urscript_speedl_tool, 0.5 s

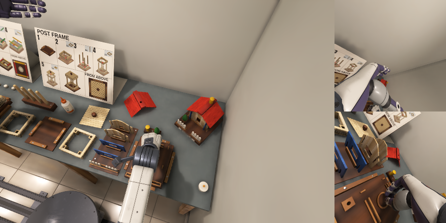R -46 715 278, 16 99 2, -14 0 99, 0, tips 16 40 125, 24 54 125, 6 54 126, -10 40 66, -21 39 60. L -366 224 475, 94 -1 -35, -33 -33 -88, 96, tips 15 12 123, 21 -106 124, 4 -106 125, -13 -107 122, -28 -104 102. Base. Camera 766, 2 83 55, 100 -3 0

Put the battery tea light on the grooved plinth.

speedl(in_tool([-0.067, -0.054, -0.050, 0.02, -0.04, 0.07]), a=5) # right
rq_move(219) # right
set_thumb([0.000, -0.028, 0.001]) # right
set_index([0.003, 0.030, 0.002]) # right
set_middle([0.000, 0.030, 0.001]) # right
set_ring([0.000, 0.000, -0.002]) # right
set_little([0.000, 0.000, 0.000]) # right
speedl(in_tool([0.000, 0.000, 0.000, 0.00, 0.00, 0.00]), a=5) # left
rq_move(0) # left
set_thumb([0.000, 0.000, 0.000]) # left
set_index([0.000, 0.000, 0.000]) # left
set_middle([0.000, 0.000, 0.000]) # left
set_ring([0.000, 0.000, 0.000]) # left
set_little([0.000, 0.000, 0.000]) # left
set_base([0.000, 0.000, 0.000])
